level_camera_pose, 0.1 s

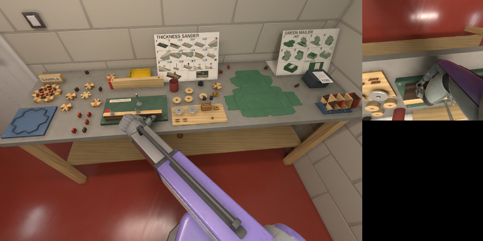R -153 737 574, 51 26 82, -41 91 -4, 0, tips 16 35 121, 16 61 122, 7 33 70, -8 29 64, -17 31 57. Base. Camera 780, 0 80 60, 100 0 0
R462684393551526582459591496000t500500500i500500500m500500500r500500500l500500500 B500500500

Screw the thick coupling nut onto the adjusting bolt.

R462684393552526582460591496000t506527487i505472489r500501499l501500501
